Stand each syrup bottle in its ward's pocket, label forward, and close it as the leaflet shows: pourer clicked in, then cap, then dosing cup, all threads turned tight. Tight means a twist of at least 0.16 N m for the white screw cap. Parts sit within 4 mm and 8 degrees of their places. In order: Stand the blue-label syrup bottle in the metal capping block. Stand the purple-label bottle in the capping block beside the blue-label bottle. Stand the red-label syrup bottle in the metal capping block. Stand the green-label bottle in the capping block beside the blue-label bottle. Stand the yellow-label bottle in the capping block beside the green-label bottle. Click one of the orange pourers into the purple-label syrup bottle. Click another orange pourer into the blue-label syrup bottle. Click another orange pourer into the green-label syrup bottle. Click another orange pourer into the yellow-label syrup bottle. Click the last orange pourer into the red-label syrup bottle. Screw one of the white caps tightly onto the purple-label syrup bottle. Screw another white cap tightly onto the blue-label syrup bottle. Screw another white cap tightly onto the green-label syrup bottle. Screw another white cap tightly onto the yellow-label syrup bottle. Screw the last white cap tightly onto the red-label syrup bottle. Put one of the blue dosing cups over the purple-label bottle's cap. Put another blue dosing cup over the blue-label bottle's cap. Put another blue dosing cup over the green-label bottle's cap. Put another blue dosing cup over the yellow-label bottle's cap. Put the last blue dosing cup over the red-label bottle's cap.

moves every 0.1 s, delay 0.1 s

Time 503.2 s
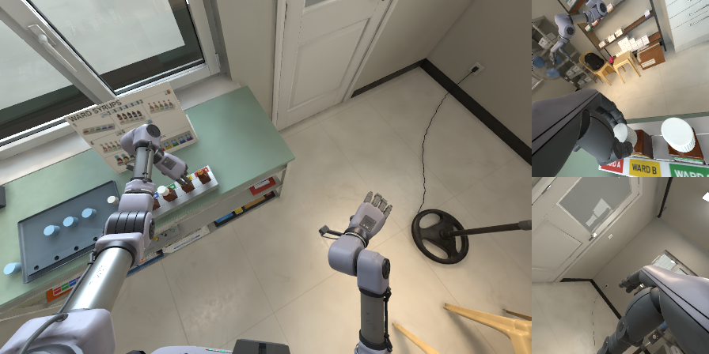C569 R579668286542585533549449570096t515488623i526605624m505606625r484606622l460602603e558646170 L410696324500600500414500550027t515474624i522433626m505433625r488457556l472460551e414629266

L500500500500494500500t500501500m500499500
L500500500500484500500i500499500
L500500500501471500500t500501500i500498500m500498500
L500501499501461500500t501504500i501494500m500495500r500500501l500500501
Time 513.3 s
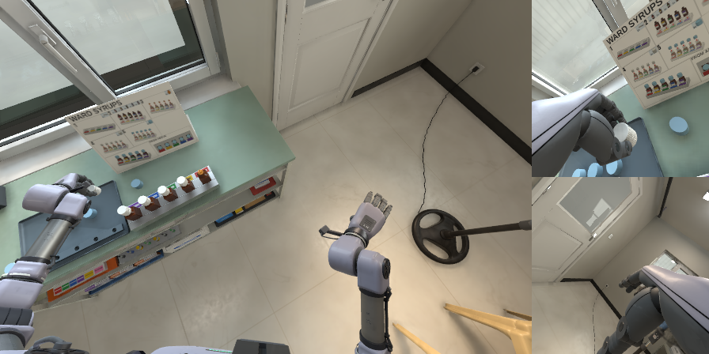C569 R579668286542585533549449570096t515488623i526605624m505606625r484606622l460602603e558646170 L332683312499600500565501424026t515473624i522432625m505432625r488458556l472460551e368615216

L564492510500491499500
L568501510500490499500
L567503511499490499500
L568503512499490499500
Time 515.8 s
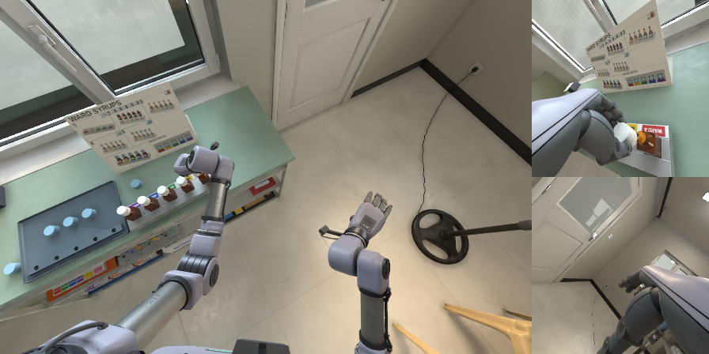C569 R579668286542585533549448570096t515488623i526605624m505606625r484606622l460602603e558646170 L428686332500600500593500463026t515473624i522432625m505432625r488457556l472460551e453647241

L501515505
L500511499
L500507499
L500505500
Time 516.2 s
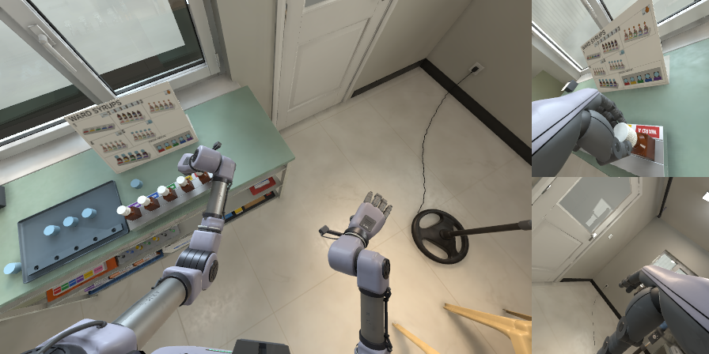C569 R579668286542585533549449570096t515488623i526605624m505606625r484606622l460602603e558646170 L428691335500600500593500463026t515473624i522432625m505432625r488457556l472460551e452646243

L500505500
L500504500
hold
hold
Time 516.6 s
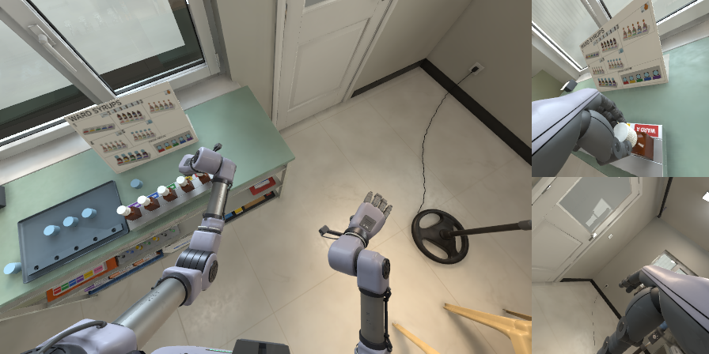C569 R579668286542585533549449570096t515488623i526605624m505606625r484606622l460602603e558646170 L428693335500600500593500463026t515473624i522432625m505432625r488457556l472460551e452646243

hold
L500502500
L500505500500502500500
L500504499500513500500t502484496
L500502499500528500500
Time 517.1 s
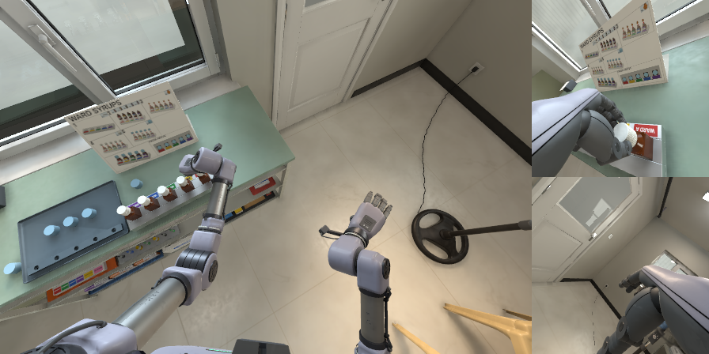C569 R579668286542585533549449570096t515488623i526605624m505606625r484606622l460602603e558646170 L428694335500600500592500462026t515473624i522432625m505432625r488457556l472460551e452646243

L500501499500542499500
L499501499500551499500
L499501499500553500500
L500501499500554500500
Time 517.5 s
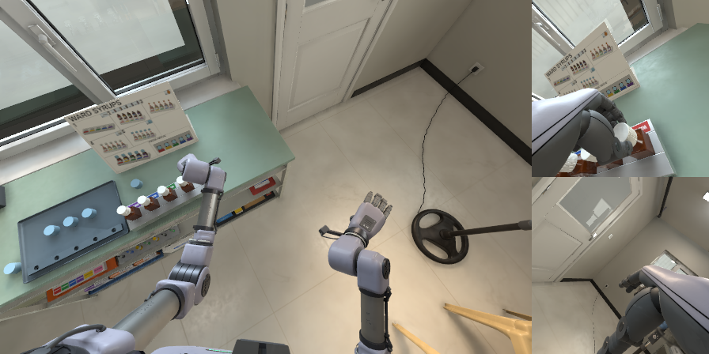C569 R579668286542585533549449570096t515488623i526605624m505606625r484606622l460602603e558646170 L428694334500600499558499419026t516474624i522432625m505433625r488457556l472460551e445650233

L500501499500556499500
L499500500500556499500
L499500500500555499500
L499501500500554498500
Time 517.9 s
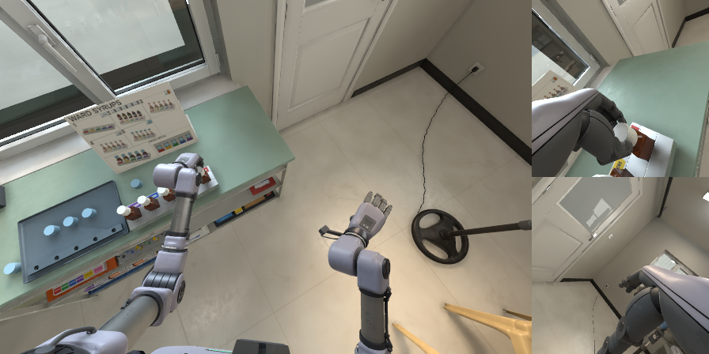C569 R579668286542585533549449570096t515488623i526605624m505606625r484606622l460602603e558646170 L428694334499600499482499402026t516474624i522432625m505433625r488457556l472460551e428650231

L499501500499555498500
L499500500499555499500
L499500500499556499500
L499501500499555499500
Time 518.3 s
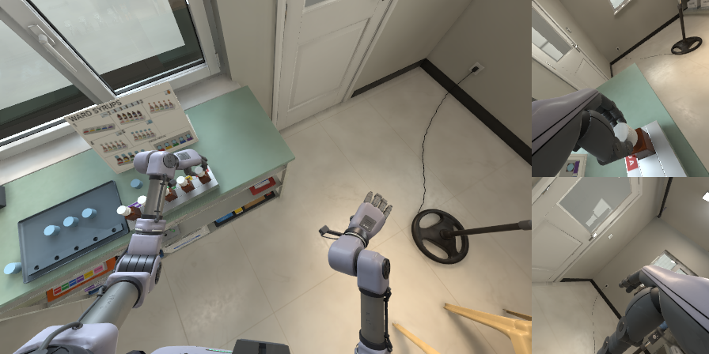C569 R579668286542585533549449570096t515488623i526605624m505606625r484606622l460602603e558646170 L428694334499600500417499445026t516474624i522432625m505433625r488457556l472460551e415643243

L499501501499555499500
L499501501499553500500t499483496
L500500500499545500500
L501500499498537500500
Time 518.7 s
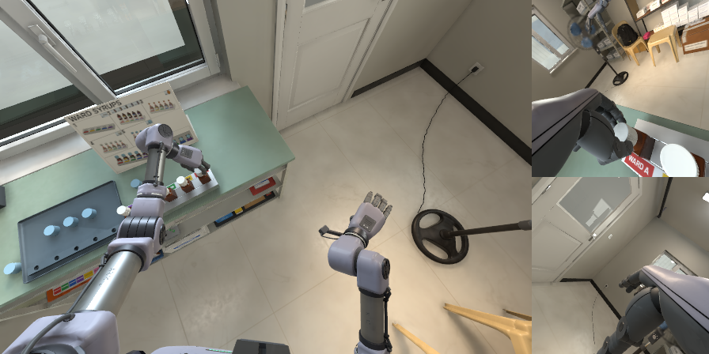C569 R579668286542585533549448570096t515488623i526605624m505606625r484606622l460602603e557646170 L427695335500600501402500521026t516473624i522432625m505433625r488457556l472460551e421631266

L501501499499533501500
L501500499499525501500
L501500499499513501500
hold
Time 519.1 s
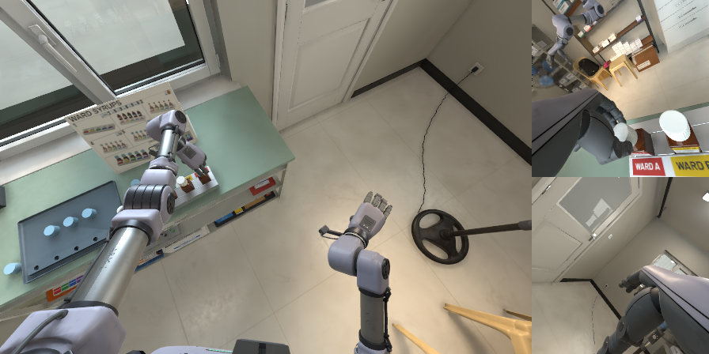C569 R579668286542585533549448570096t515488623i526605624m505606625r484606622l460602603e557646170 L427695335501600501422500563026t515473625i522432625m505433625r488457556l472460551e429617282

hold
hold
L501500499499498500500t500489498i500506499m500505499
L501500499500496500500t500497500i500501500m500501500
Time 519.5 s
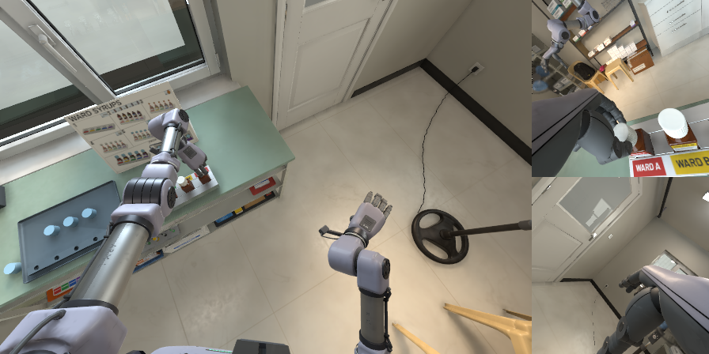C569 R579668286542585533549449570096t515488623i526605624m505606625r484606622l460602603e558646170 L427695335500600500425500566026t515473625i522432625m505433625r488457556l472460551e430615283

L500501499500496500500t500501500i500499500m500499500
L500501499500494500500
L500501500500484500500t500501500i500499500
L500501499500471500500i500499500m500499500
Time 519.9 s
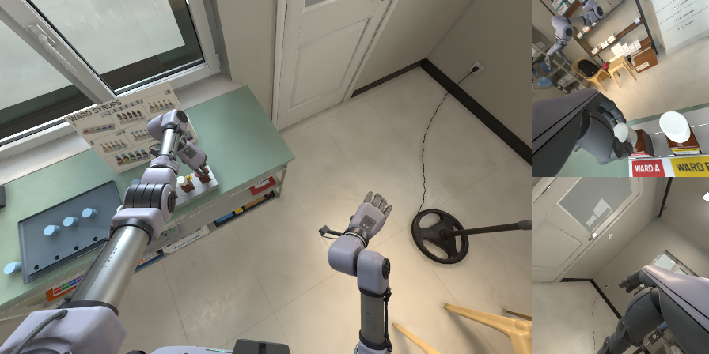C569 R579668286542585533549449570096t515488623i526605624m505606625r484606622l460602603e558646170 L428695335500600500421500561030t515475625i522431625m505431625r488457556l472460551e429619281

L499501498500458500500t500503500i500496500m500496500
L500500499500450500500t501505499i500495500m500495500r500501504l500501503
L501500499500446499500t500504499r500501505l501503505
L501500499501443499500i500499500m500499500r500501505l501502506
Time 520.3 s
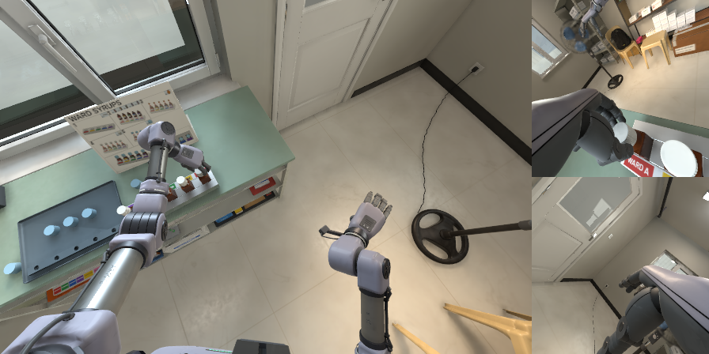C569 R579668286542585533549449570096t515488623i526605624m505606625r484606622l460602603e558646170 L428695334499600500400499510036t515478625i523427625m505428625r488458557l472460551e420633263

L501500499501444499500i500501500r500501505l500501505
L501500500501443499500r500501505l500500504
L501500501501444499500r500501504
L501500501501444500500
